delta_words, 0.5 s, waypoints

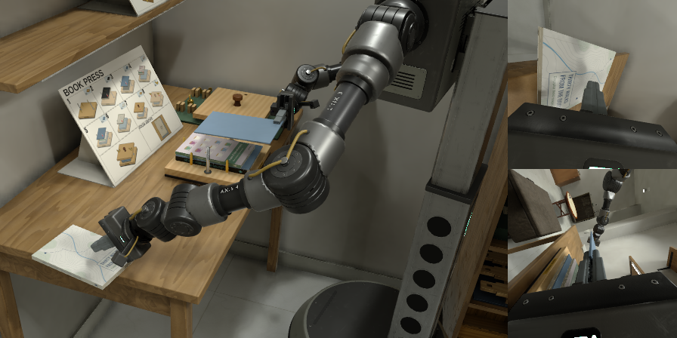R 109 708 1452, -30 0 -96, -4 -100 1, 4. L -306 804 974, -73 61 30, -56 -79 23, 0. Base. Camera 854, 3 51 86, 100 -6 0

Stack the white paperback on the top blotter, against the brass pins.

R left 5 down 36 away 1 tipaway 0 close 4 L left 1 down 26 away 3 tipaway 0 B500500500
